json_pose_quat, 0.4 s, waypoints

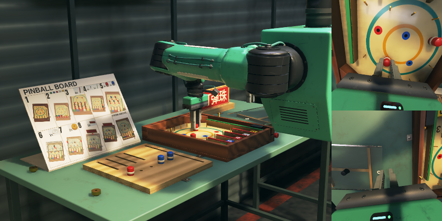R 516 -397 98, 0 0 -100, 2 100 0, 14. L 614 -137 26, 0 0 -100, 2 100 0, 20. Base. Camera -506 1270 519, 66 -72 -23, -74 -67 -2
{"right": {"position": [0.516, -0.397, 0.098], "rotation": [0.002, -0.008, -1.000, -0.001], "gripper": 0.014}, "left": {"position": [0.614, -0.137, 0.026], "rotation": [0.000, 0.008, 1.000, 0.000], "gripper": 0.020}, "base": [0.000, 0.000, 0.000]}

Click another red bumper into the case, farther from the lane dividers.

{"right": {"position": [0.518, -0.400, 0.098], "rotation": [0.001, -0.012, -1.000, 0.000]}, "left": {"position": [0.614, -0.137, 0.029], "rotation": [0.004, 0.008, 1.000, 0.002], "gripper": 0.032}, "base": [0.000, 0.000, -0.001]}
